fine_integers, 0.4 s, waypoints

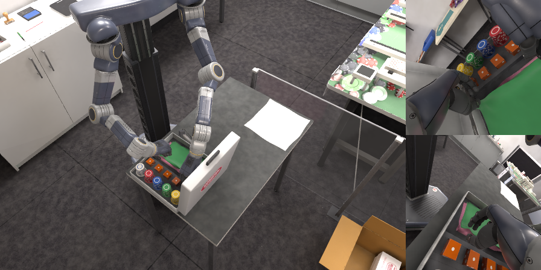R 398 -203 55, 0 1 -100, -24 97 1, 15, tips 15 32 125, 24 61 126, 6 62 126, -10 41 66, -22 39 59. L 579 -156 63, 12 12 -99, -24 97 9, 15, tips 15 -32 124, 24 -62 125, 6 -62 125, -10 -40 66, -21 -39 60. Base. Camera 1180 -493 1284, -50 34 -80, 58 81 -2
39776,-20250,5472,3754,-31173,-102,1476,1476,3162,12458,2372,6126,12577,607,6151,12582,-991,4056,6609,-2174,3929,5907,57887,-15586,6281,-3612,29857,1594,1486,1515,-3191,12390,2370,-6196,12514,627,-6158,12500,-1019,-4021,6583,-2124,-3900,5976,0,0,0

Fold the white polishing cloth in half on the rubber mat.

39787,-20318,8546,3762,-31185,-11,1546,1457,3198,12447,2393,6160,12524,601,6141,12534,-992,4058,6624,-2155,3930,5911,57228,-15084,8789,-3616,29860,1596,1505,1462,-3084,12458,2371,-6189,12515,625,-6156,12504,-1023,-4028,6602,-2100,-3958,5926,-4,5,3
